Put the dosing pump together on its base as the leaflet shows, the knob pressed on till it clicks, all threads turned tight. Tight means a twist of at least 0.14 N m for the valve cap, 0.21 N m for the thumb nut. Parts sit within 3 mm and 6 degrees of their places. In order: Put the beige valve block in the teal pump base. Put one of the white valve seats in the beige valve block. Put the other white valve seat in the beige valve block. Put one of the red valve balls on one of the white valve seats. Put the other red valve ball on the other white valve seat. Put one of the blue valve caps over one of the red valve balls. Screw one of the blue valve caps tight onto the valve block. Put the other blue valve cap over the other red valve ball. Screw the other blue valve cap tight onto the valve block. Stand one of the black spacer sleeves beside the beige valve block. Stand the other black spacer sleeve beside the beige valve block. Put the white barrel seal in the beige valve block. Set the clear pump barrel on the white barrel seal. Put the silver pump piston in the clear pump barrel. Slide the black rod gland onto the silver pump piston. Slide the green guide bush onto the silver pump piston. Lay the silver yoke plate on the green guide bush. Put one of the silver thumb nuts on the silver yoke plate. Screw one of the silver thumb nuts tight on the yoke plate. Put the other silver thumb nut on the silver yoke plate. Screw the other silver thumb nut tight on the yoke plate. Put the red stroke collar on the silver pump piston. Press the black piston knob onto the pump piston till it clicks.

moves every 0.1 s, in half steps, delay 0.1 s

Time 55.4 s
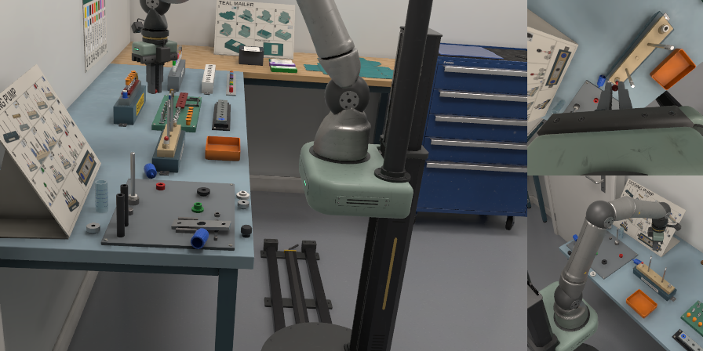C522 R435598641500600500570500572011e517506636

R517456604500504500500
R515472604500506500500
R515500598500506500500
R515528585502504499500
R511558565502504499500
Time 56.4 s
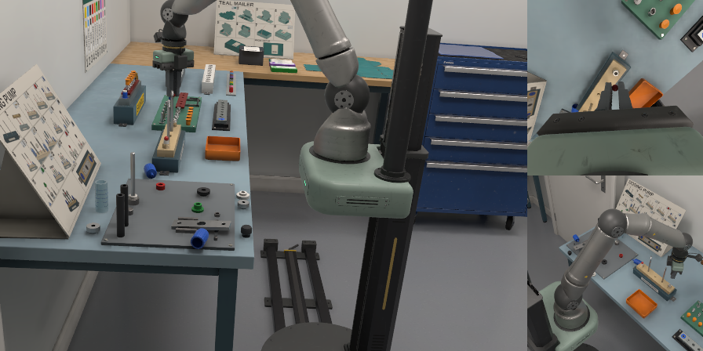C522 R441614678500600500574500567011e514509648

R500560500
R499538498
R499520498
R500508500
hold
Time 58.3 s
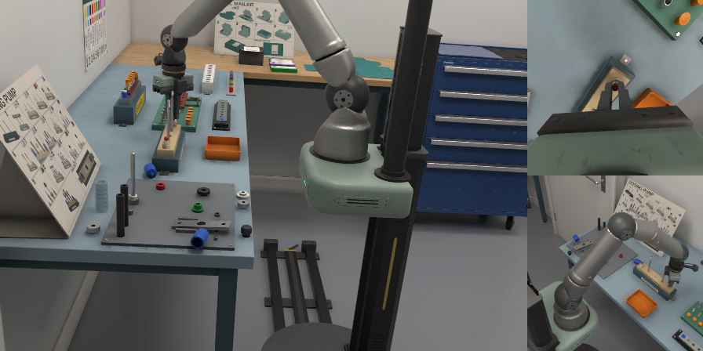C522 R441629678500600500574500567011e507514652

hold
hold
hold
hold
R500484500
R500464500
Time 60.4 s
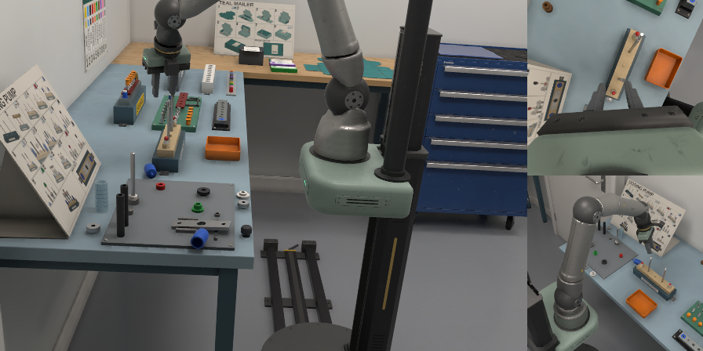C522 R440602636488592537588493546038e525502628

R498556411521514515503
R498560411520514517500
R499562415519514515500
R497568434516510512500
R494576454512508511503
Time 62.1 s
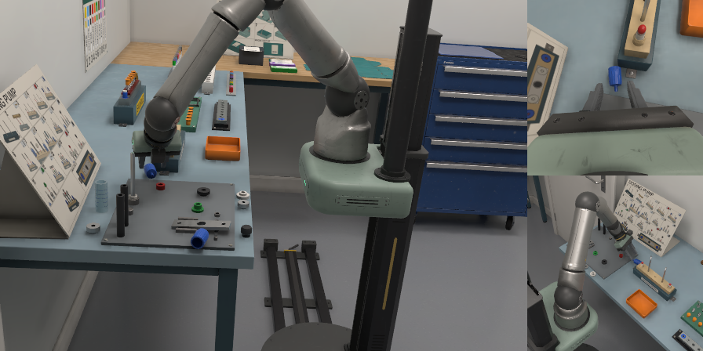C522 R437639609480577561595500531044e503525596

R494520514
R492526521
R492528523
R495524518
R497516511
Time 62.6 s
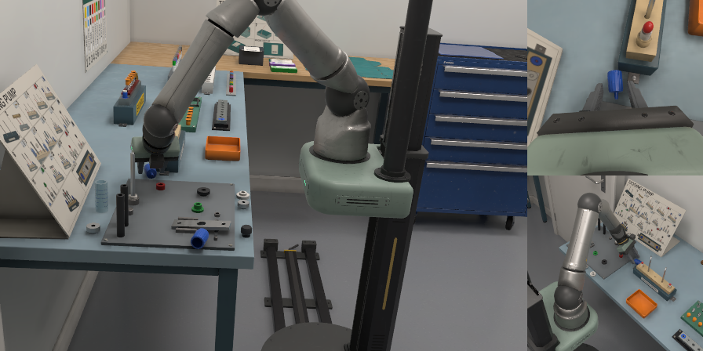C522 R436645614480577561595500530044e500528596

hold
R499502502
R500500500500500500476
R500500500
hold
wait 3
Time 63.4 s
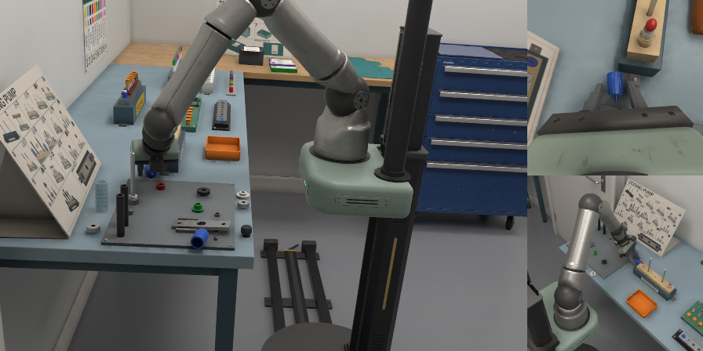C522 R436647615480577561595500530044e498529596

hold
hold
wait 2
R500482500500500500490
R501462502
R501434504498502499500
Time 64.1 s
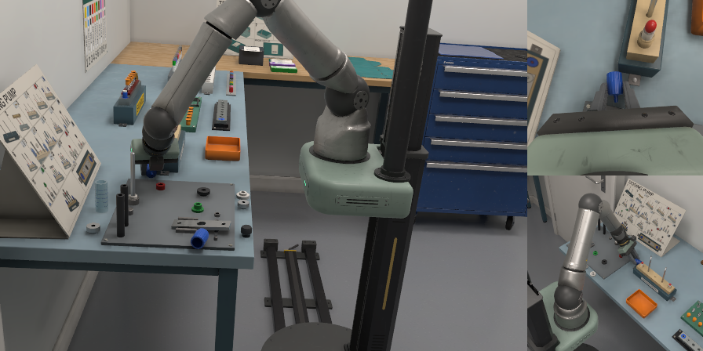C522 R436645615480577561595500531027e499528596

R500412506
R501396518491500498500
R502390529486500496500
R503394545479502494500
R502404556472502492500
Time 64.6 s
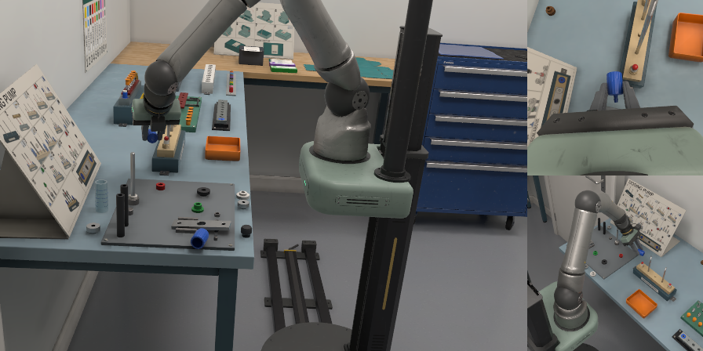C522 R436620619482581556595501530027e511513608

R504414570466502491500
R505424580460504491500
R506436588455504489500
R507448594452502487500
R507458598450502486500
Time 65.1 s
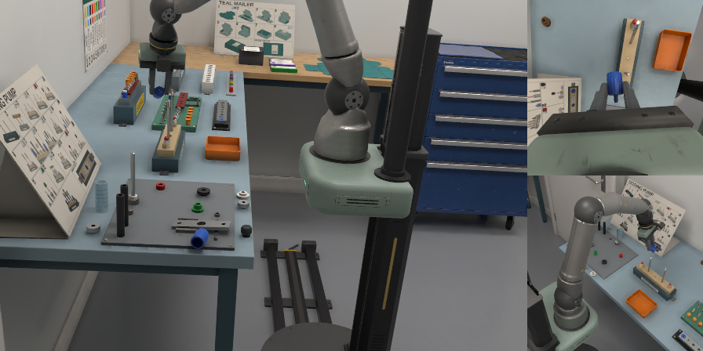C522 R438598639490596525596503527027e525502630

R507468600447502485500
R507484598443502484500
R507498592440502482500
R506522582440502482500
R506546567443502484500e433566602
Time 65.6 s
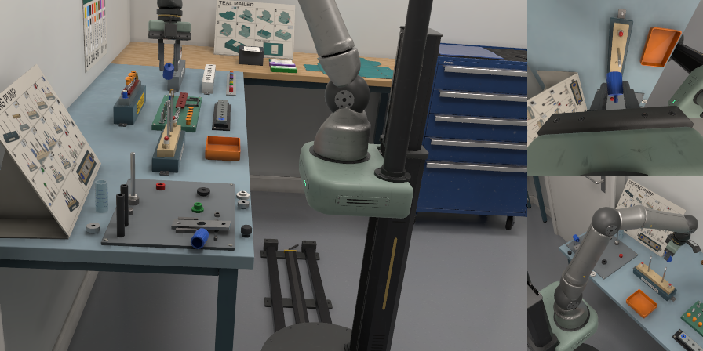C522 R440590666505596473597502523027e517507648

R506566546448502487500e438572598
R505578532455502489500
R503584516462500491500
R502580506470500492500
R502562499482500495500
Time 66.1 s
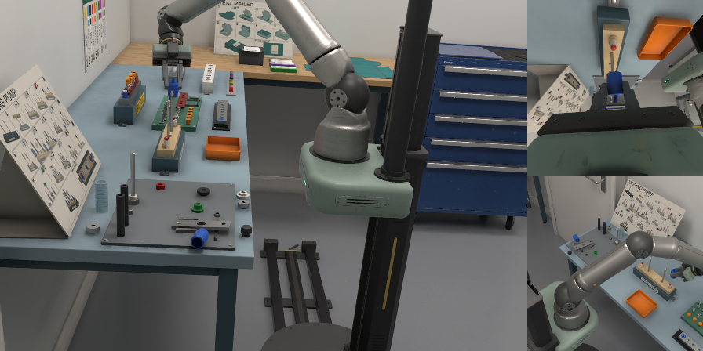C522 R441608678514572432598500521027e501526673

R501538498489500497500
R499520498
R500510500
R500502500500500500500
R500500500
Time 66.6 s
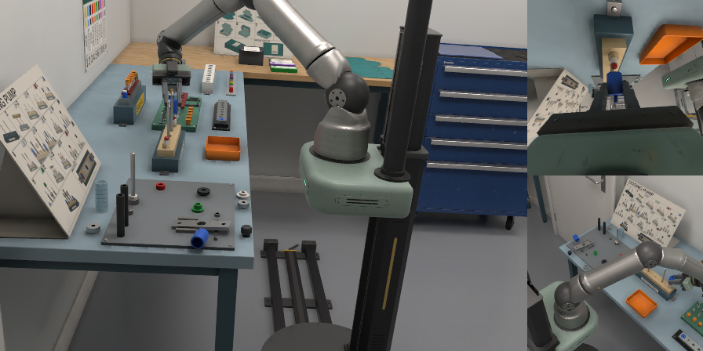C522 R441618678516564425598500521027e496534678

hold
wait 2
R500502500502500499500
R501508502504500501500
R501510502
R500508500
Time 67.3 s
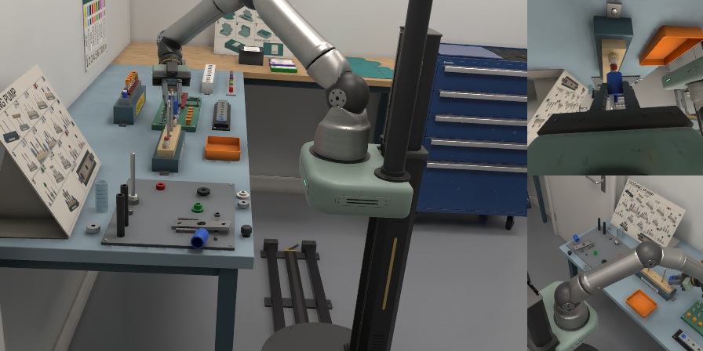C522 R441619678516565426598500521027e496534678

R500508500502500499500
R502508499
R502508499
R500510500
R498510499
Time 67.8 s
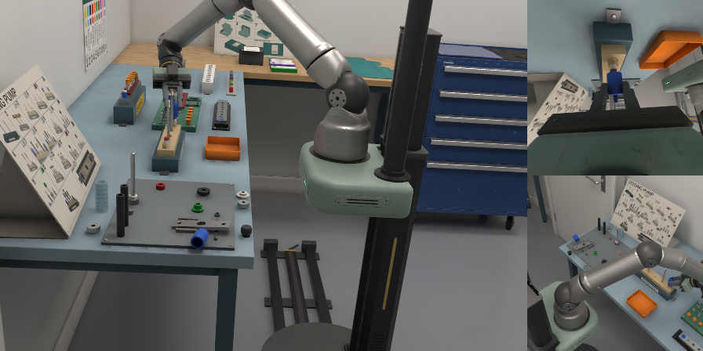C522 R442621678516566427598500521027e496535678

R499508498
R500508500
R500510500
R500512500
R500510500
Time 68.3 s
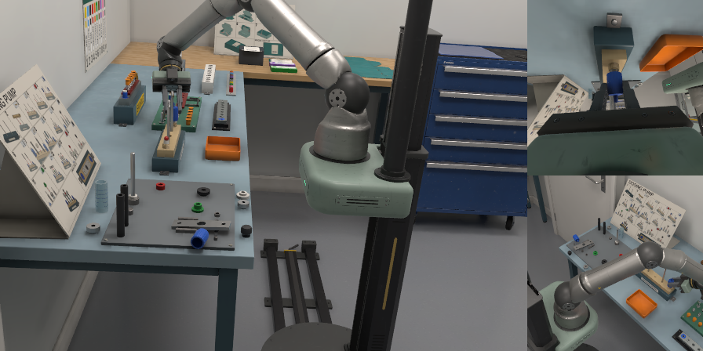C522 R441624678516566427598500521027e495536678

R500510500
R500510500
R500510500
R500510500
R500508500
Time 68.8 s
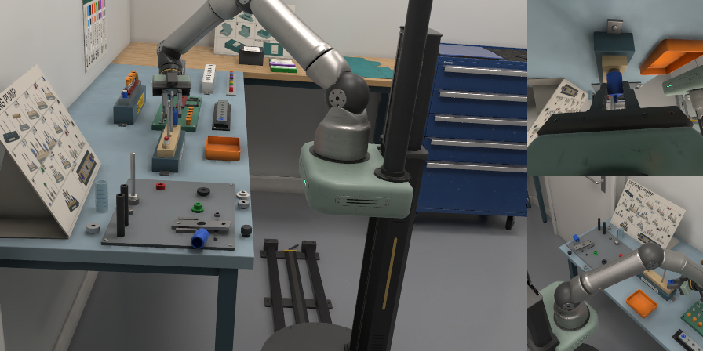C522 R441627678516566427598500521027e494538679

hold
R500500500
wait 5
R500500500500500500514
hold
hold
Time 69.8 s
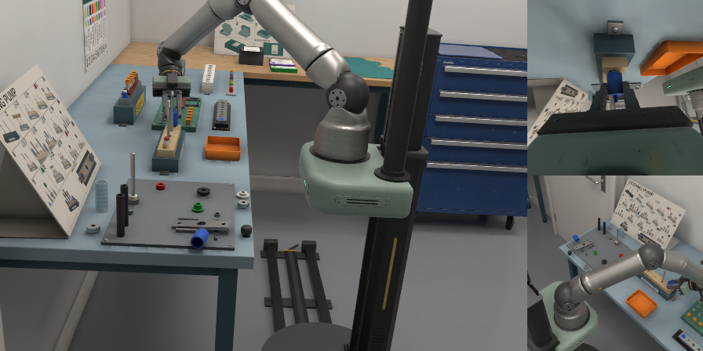C522 R442627678516566427598500521027e494538679

hold
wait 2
R500502500509496508500
R500502500517488516500
R499502498526480524500
R500504500534474529500
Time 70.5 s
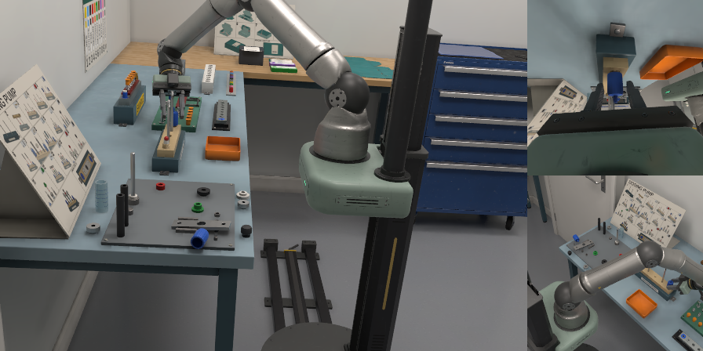C522 R442628678515572432597504525041e495535677

R500504500538470530500
R501502502540470528500
R501502502540468523500
R501500502542466521500
R498500501543466518500
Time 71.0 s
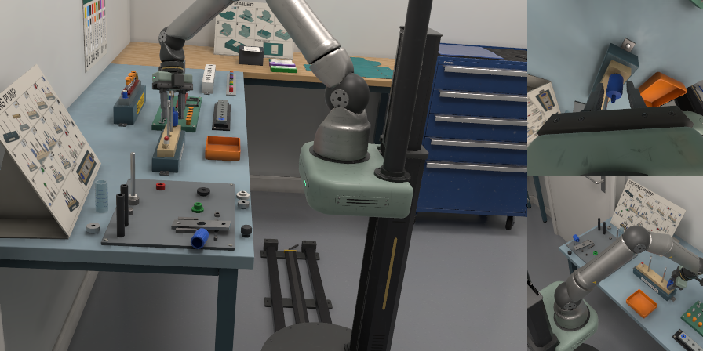C522 R442629678508593465583514555041e502521664

R498500501541466517500
R499498502531474512500
R499498502520484504500
R500500500511492501500
R500500500504496501500
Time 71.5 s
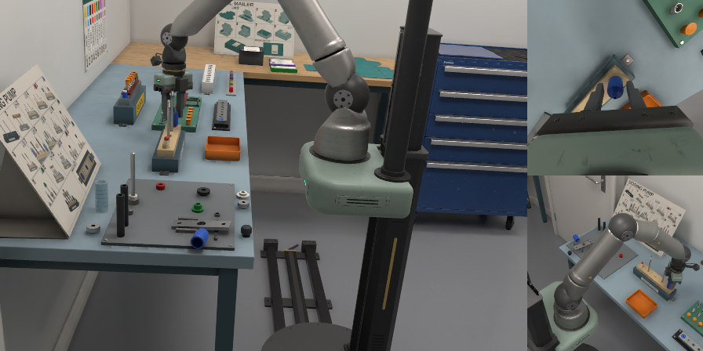C522 R441629678501600497564502577041e506514652

R501500502502498501500
R500500500
hold
hold
hold
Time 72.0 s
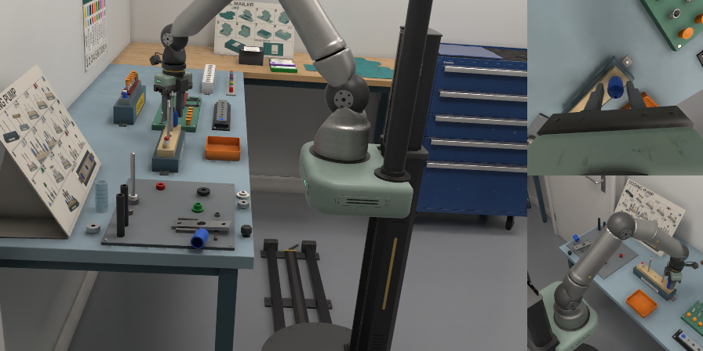C522 R441628678500600500562500579041e507513651

R500500500500500500478
hold
hold
hold
R502502499500526500500
R502502499499572498500
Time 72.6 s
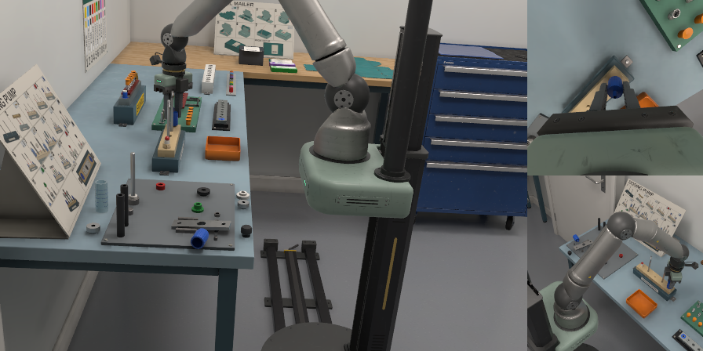C522 R441628678500600500562500579028e507513651

R502502499499602498500
R500502500500612500500
R499502498500614500500
R499502498500612500500
R499502498500612500500
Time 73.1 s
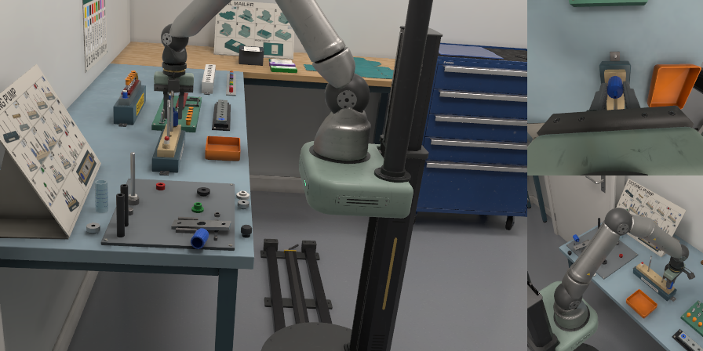C522 R441628678500600500600500500028e504514644

R500502500500612500500
R500502500500586500500
R500502500500542500500
R500502500500484500510
R499502498500428500508
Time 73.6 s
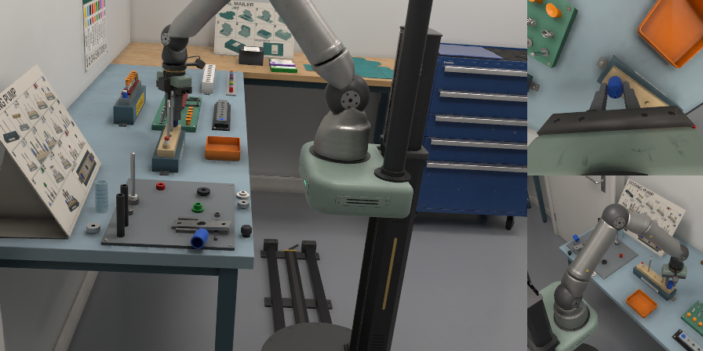C522 R442629678500600500568500426028e501516637

R500500500498396501500
R500498500500388500500
R498500501500388500500
R500500500500388500500
R501498502500388500500
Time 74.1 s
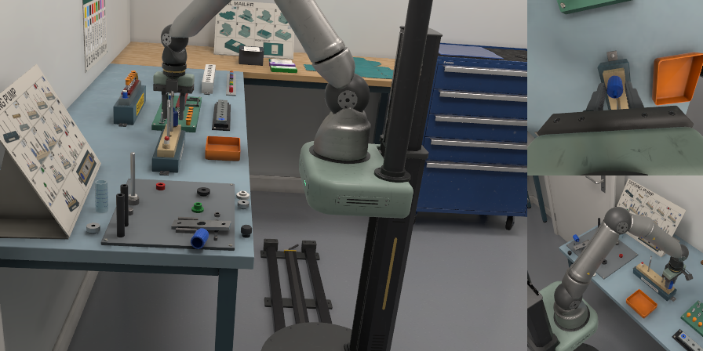C522 R441629678500600500600500508036e504514644

R500498500500388500500
R498500501500414500500
R500502500500460500500
R500502500500516500484
R500500500500572500500
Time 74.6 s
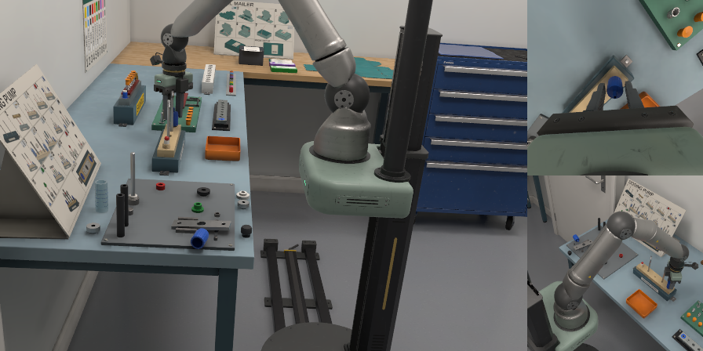C522 R441629678500600500562500578036e507513651

R500500500500604500500
R499500498500612500500
R500500500500612500500
R500500500500612500500
R500500500500612500500
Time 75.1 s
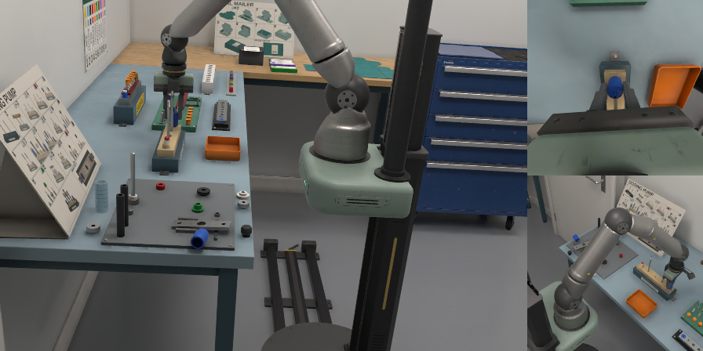C522 R441629678500600500600500500028e504514644

R500500500500612500500e491504476
R500500500500586500500
R500500500500542500500
R499500498500484500510
R500500500500430500508
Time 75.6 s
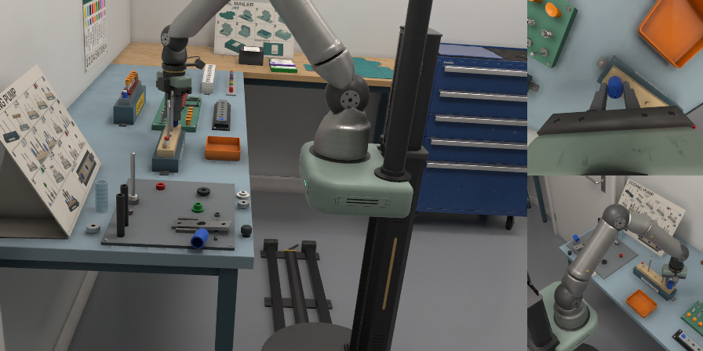C522 R441629678500600500568500427028e501516638

R500500500500398500500
R500500500500388500500
R500500500500386500500
R500500500500386500500
R500500500500388500500
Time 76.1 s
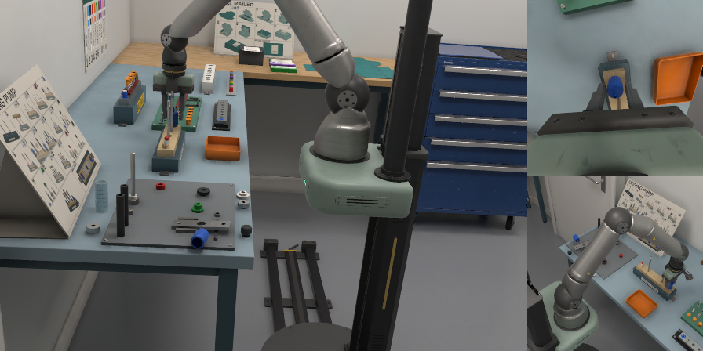C522 R441629678500600500600500507036e504514645

R500500500500388500500
R500500500499414498500
R500500500499460498500
R500500500500516500484
R500500500500572500500
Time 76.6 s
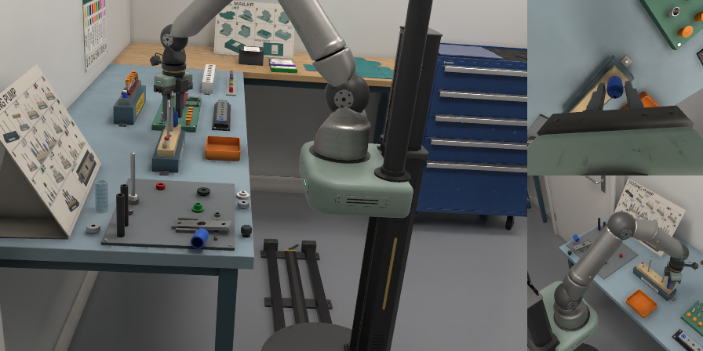C522 R441629678501600500562500578036e506513651

R500500500500604500500
R500500500500612500500
R500500500500612500500
R500500500500612500500
R500500500500612500500
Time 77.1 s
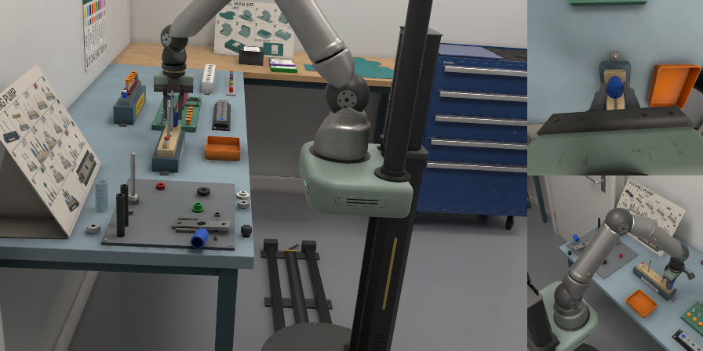C522 R441629678500600500599500511028e504514644

R502500499500612500500
R500500500500586500500
R500500500500540500500
hold
hold
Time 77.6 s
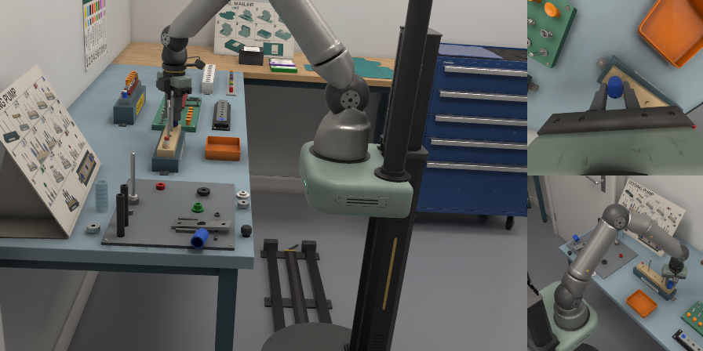C522 R441629678500600500569500427028e501516637

R500500500500452500510
R500500500500404500508
R500500500500388500500
R500500500500388500500
R500500500500388500500
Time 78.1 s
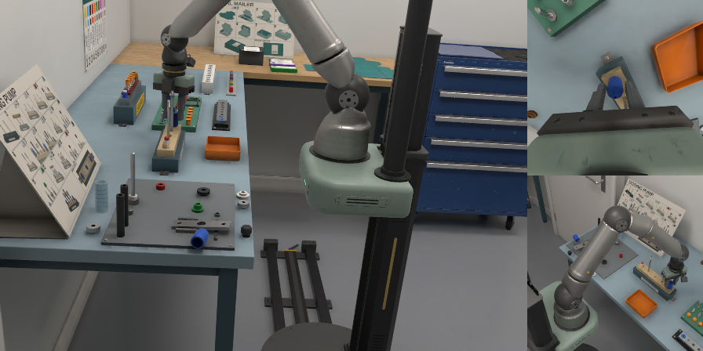C522 R441629678500600500597500476036e503515642

R500500500500388500500
R500500500500388500500
R500498500500396500500
R500498500500436500500
R500500500500486500484
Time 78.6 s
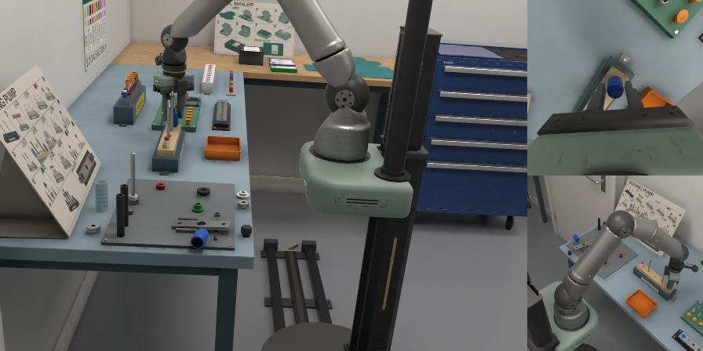C522 R441629678500600500569500572036e506513650

R500502500500546500500
R500502500498592501500
R500502500500610500500
R500502500500612500500
R500502500500612500490
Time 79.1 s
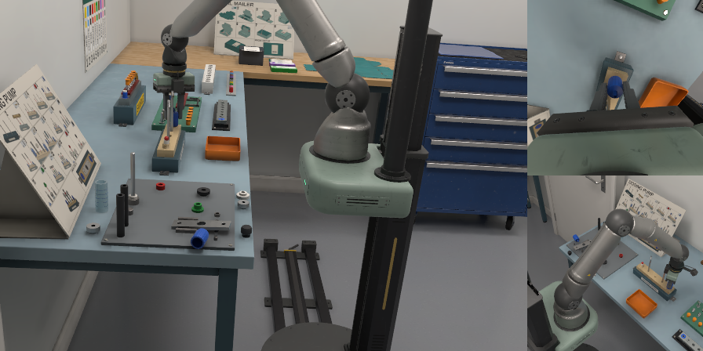C522 R442629678500600500595500532028e505514646

R500502500500614500500e491506476
R499502498500612500500
R500502500500604500500
R500502500500566500500
R500502500500514500510
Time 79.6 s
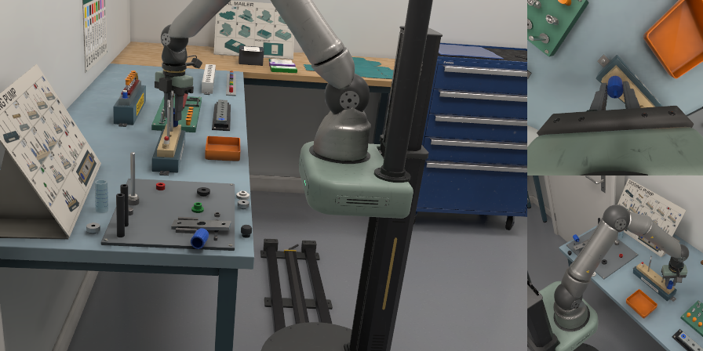C522 R442629678500600500580500441027e502515639

R500502500500454500509
R500500500500408500500
R500498500500392500500
R500500500500388500500
R500500500500388500500
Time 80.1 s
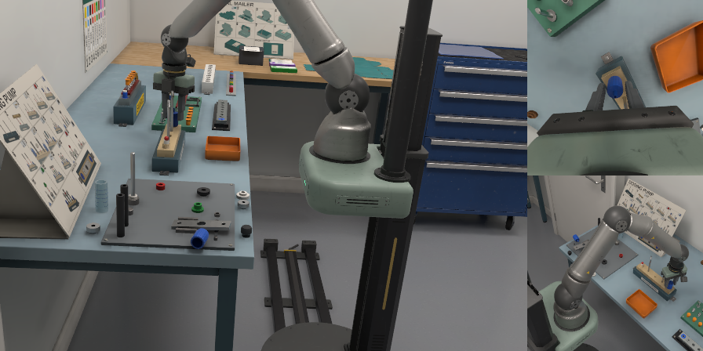C522 R442629678500600500594500465036e503515642

R500500500498388501500
R500500500500388500500
R498500501500394500500
R500500500500436500500
R500500500500486500483
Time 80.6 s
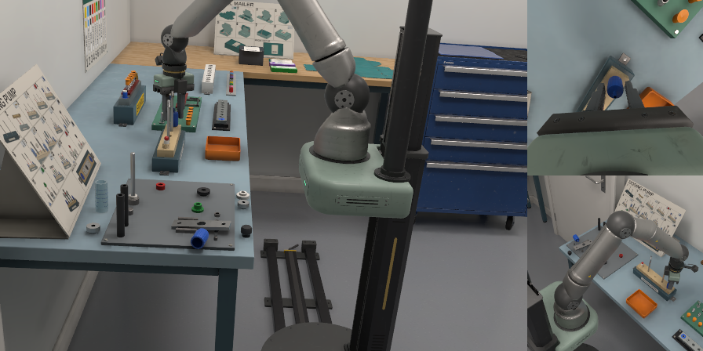C522 R441629678500600500569500572036e506514650

R499500498500544500500
R500500500500592500500
R500500500500610500500
R500500500500612500500
R500500500500614500490
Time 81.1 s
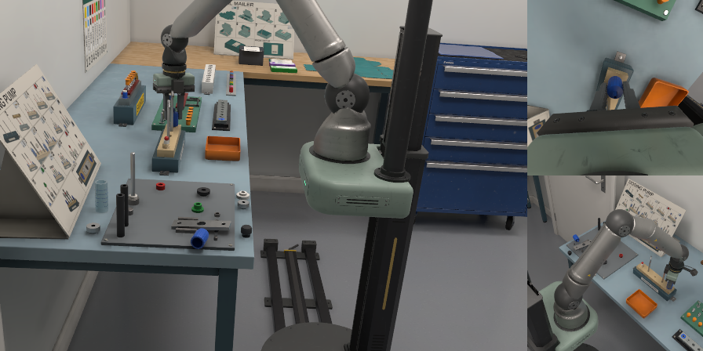C522 R442629678500600500595500532027e505514647

R500500500500612500500
R500500500500612500500
R500500500500604500500
R500500500500564500500
R500500500500514500510
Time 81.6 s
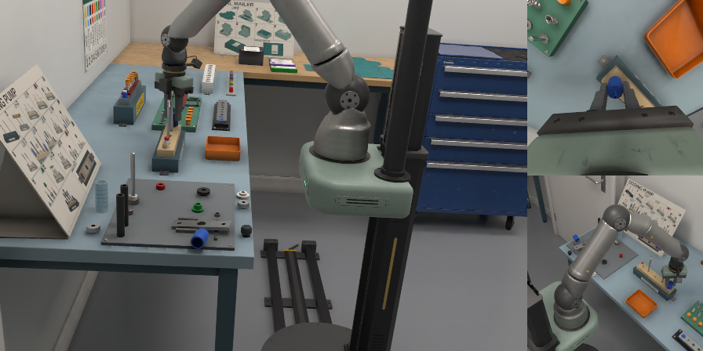C522 R442629678500600500575500433027e501516638

R500500500500456500509
R500500500500408500500
R500500500500390500500
R500500500500388500500
R500500500500388500500
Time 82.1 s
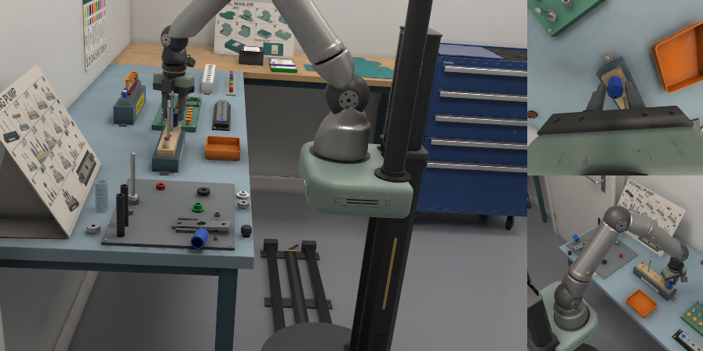C522 R441629678500600500597500475036e503515642

R500500500498388501500
R500500500500388500500
R500500500500396500500
R499500498500436500500
R500500500500486500483
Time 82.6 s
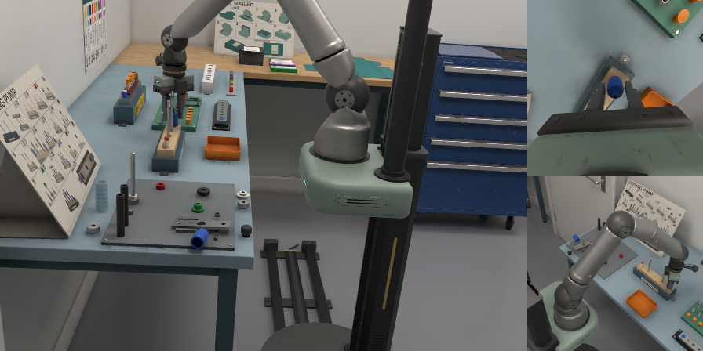C522 R441629678500600500569500572036e506514650

R500500500500544500500
R500500500500592500500
R500500500500610500500
R500500500500612500500e491502478
R500500500500612500500
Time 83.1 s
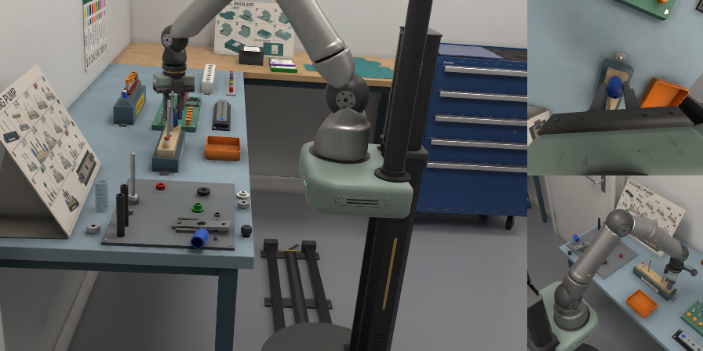C522 R441629678500600500591500542028e505514646

R500500500500612500500
R500500500500612500500
R500500500500604500500
R500500500500566500500
hold
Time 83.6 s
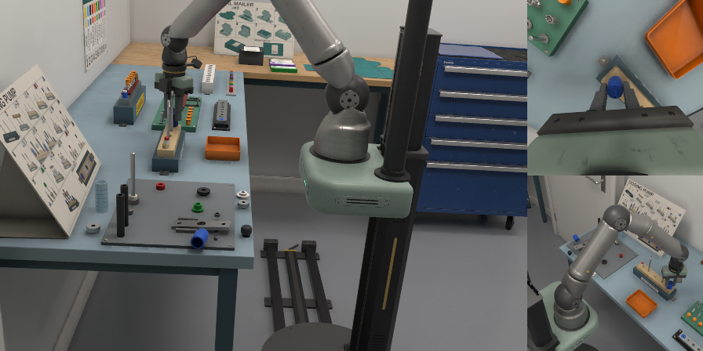C522 R441629678500600500575500434028e501515639

hold
hold
R500500500500452500510
R500500500500404500508
R500500500500390500500
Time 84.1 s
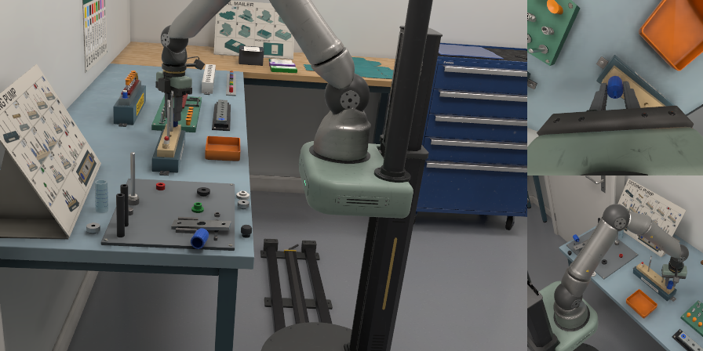C522 R441629678500600500578500437037e502515639

R500500500500388500500
R500500500500388500500
R500500500500388500500
R499500498499388498500
R500500500499396498500
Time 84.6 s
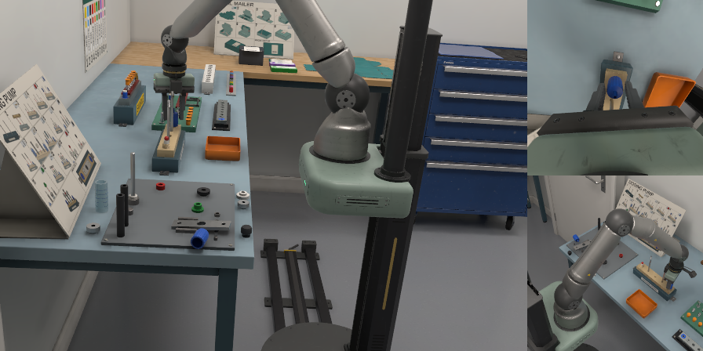C522 R441629678500600500592500539036e505514647

R500500500500436500500
R500500500500486500484
R499500498500544500500
R500500500500590500500
R500500500500610500500
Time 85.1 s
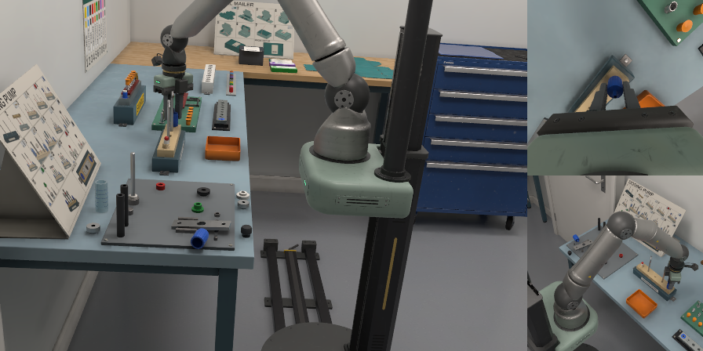C522 R441629678500600500573500568028e506514650

R500500500500614500500
R500500500500612500500
R500500500500612500500
R500500500500612500500
R500500500500604500500
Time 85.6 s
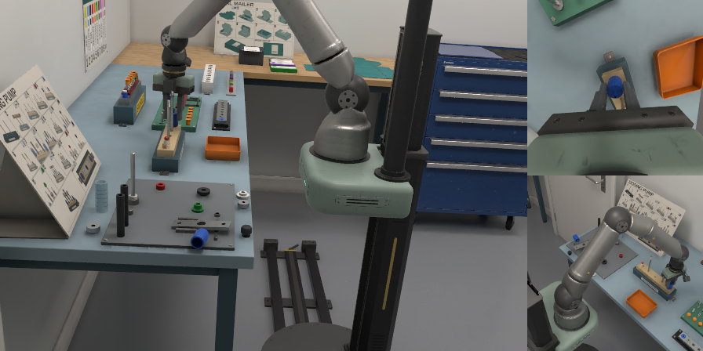C522 R441629678500600500595500468028e503515642

R500500500500564500500
R500500500500514500510
R500500500500456500508
R500500500500410500500
R500500500500390500500
